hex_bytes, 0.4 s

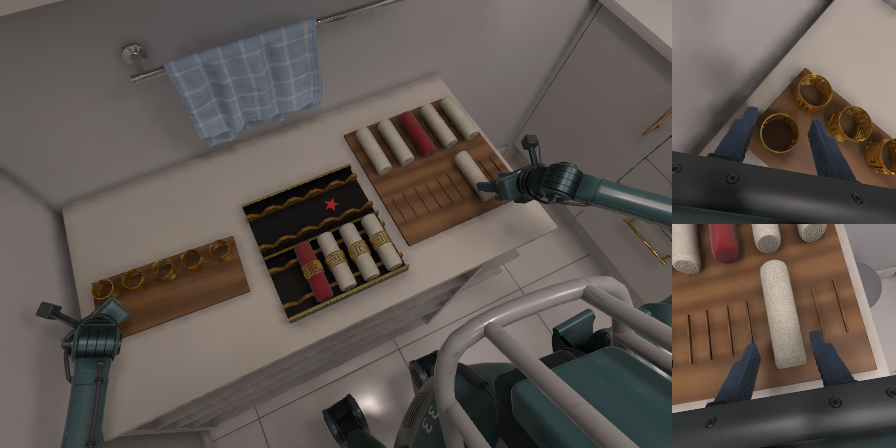R 382 817 519, -25 82 52, 91 1 42, 54. L -489 821 195, -50 77 40, 63 1 77, 55. Base. Camera 893, 0 90 44, 100 0 0

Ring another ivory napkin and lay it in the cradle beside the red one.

6C980093C8008008008346EA80394A7F88167F77FB800800800
